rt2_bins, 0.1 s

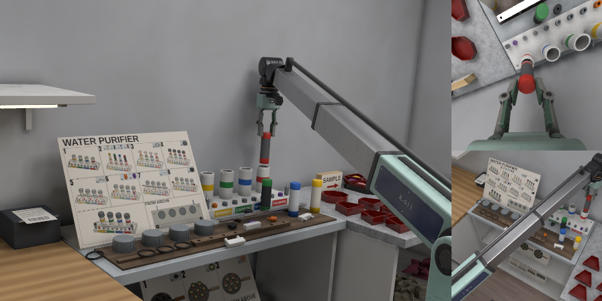R 991 -351 249, 0 0 -100, 35 94 0, 33. Base. Camera -327 943 495, 75 -64 -17, -64 -77 6

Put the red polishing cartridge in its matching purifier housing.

0 128 128 125 128 128 128 254 128 128 128
